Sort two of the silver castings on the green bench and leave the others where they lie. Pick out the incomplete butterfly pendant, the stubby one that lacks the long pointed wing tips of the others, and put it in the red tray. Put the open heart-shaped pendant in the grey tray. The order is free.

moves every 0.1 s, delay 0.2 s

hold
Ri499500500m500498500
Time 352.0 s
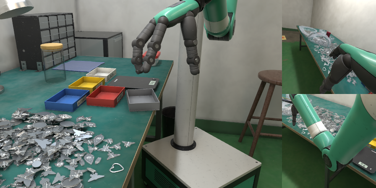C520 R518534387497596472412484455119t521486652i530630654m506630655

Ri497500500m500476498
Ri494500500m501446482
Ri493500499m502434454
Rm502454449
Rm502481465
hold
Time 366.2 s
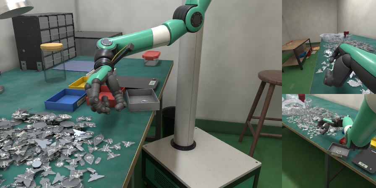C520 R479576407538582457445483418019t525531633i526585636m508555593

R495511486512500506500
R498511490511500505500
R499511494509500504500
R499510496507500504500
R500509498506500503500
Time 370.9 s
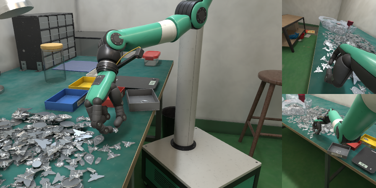C520 R481582400528594480444499417008t525536634i527574636m509555583

R499494501495501499500
R499489505492501498500
R499486509490501496500
R498486517487502495500i500497499
R496488524484502495500t500504498
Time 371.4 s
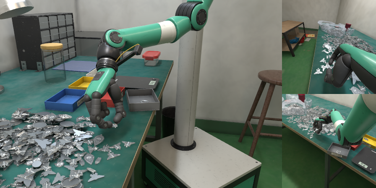C520 R481577402531589467442490419008t525536634i527574636m509555583

R495492530483502495500t500505498i500496498m500500499
R494495533483502494500i501495498m500501497
R494497537483502493500t501506498
R494498540483502493500i501494497m500501497
R493500545483502494500
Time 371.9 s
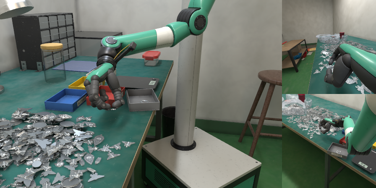C520 R478572419537571440437472428008t525537633i527574636m509556580

R492501548485502495500
R492502550492501496500
R492502551500500498500
R492502549508500501500
R493502546514499503500
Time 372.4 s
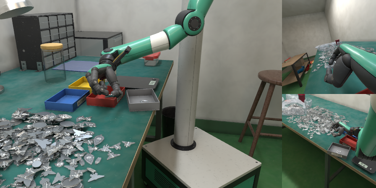C520 R474572446538559429433465435008t525536634i527574636m509556579

R493502541517498505500
R494504537518498505500
R494506532518498505500
R495508529518498505500
R496509524517499504500
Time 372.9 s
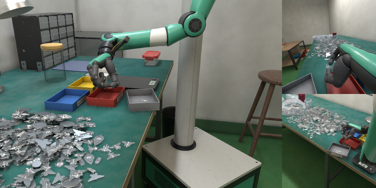C520 R470575468533581452437481425008t525536634i527574636m509556579

R497510519515499504500
R498512514514498504500
R498513511512499504500
R499514508509499503500i501495498
R499516505506499502500t500504498i500497499
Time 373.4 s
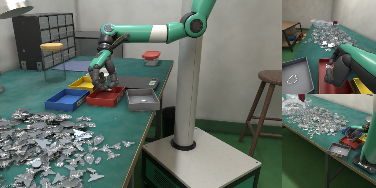C520 R469582478528593474439496421008t525536634i527574636m509556579

R499516503503500501500t500503498m500499502
R500514502m500499503
R500510501m500499503
R500506500m500500503
R500503500
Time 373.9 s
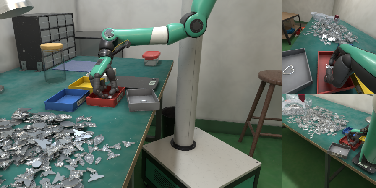C520 R469590479527594478439499420008t525537633i526574636m509555582

R500501500
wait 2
Rt500501499i500498499
Rt500500501i500499500
Rt500499500i500501500
Rt500498500i500502500
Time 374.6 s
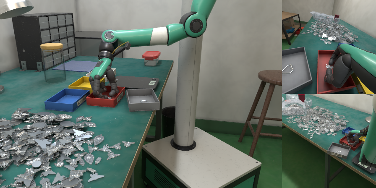C520 R469590479527594478439499420008t525537633i526574636m509555584

Rt500497500i499505500m500500501
Rt500495500i499508499m500499505
Rt499498500m500499506
Rt499501500m500500506
R500499500m500500504
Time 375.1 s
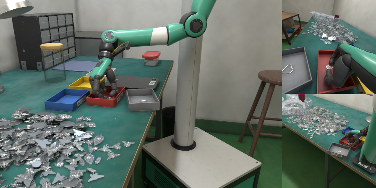C520 R469590479527594478439499420016t525532633i526582636m509554588

Rm500500503
R500499500
R500499500
R500497500
R500494500
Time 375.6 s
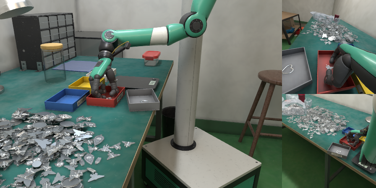C520 R469590479527594478439499420014t524534633i526583635m509554593

R501487501
R501478501498500500500
R500475501494501500500
R500477501489502500500
R501478502485502500500
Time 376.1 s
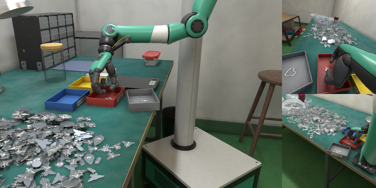C520 R469580479526593472439493421014t524534633i526583635m509554593

R501478503483502501500
R501479502482502501500
R502479502483502500500
R502480503483502500500
R502480502483502500500
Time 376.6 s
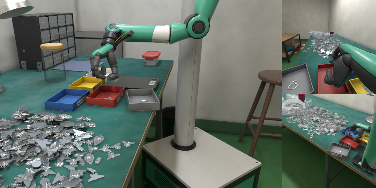C520 R469567480522580444436469430014t524534633i526583635m509554593

R502482502485502500500
R502484502487502500500
R501487502489502500500
R502490501491501500500
R502493501493501500500
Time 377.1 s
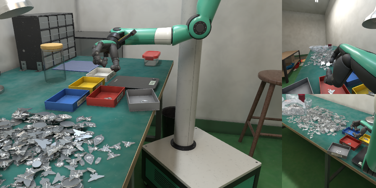C520 R470557480519563425434452442014t524534633i526583635m509554593

R502496501496501500500
R502498501498500500500
hold
hold
hold
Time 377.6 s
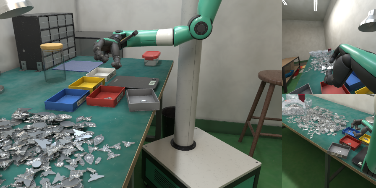C520 R471555480519559421434449446014t524534633i526583635m509554593

hold
hold
hold
hold
hold
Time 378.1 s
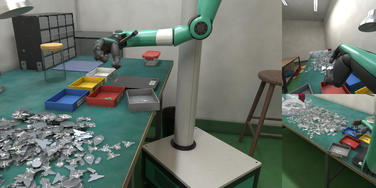C520 R471555480519559421434449446014t524534633i526583635m509554593

hold
hold
hold
hold
hold
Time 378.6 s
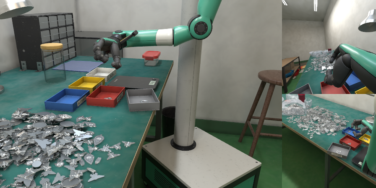C520 R471555480519559421434449446014t524534633i526583635m509554593

done
